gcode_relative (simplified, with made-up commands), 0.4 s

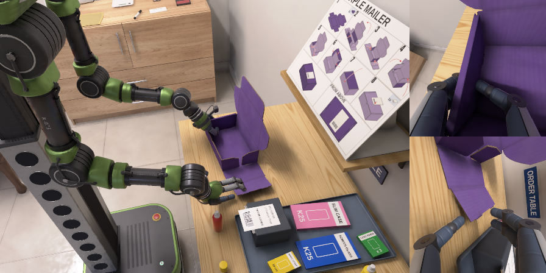R 505 -237 50, 83 20 -53, 55 -8 83, 45, tips 0 -32 146, 12 31 146, -12 30 147. L 521 134 24, 54 32 -78, 17 -95 -27, 2, tips 0 4 139, 12 -16 147, -12 -14 146. Base. Camera 328 -877 945, 10 72 -68, 98 -20 -8

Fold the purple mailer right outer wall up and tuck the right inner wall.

T1 G91 G1 X29.8 Y5.0 Z-4.7 A0.9 B0.7 C-1.6 S45.5
T2 G91 G1 X0.0 Y0.0 Z0.0 A0.0 B0.0 C0.0 S0.2
